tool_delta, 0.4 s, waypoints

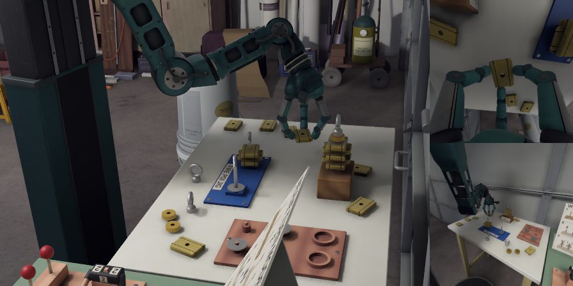R 186 576 1307, 1 100 0, -78 0 62, 46, tips 0 -31 153, 28 16 152, -27 16 152. Base. Camera 647, -2 42 91, 100 5 0

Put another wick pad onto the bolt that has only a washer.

R659519454500500507497t500502500i499499500m502499500 B500500500
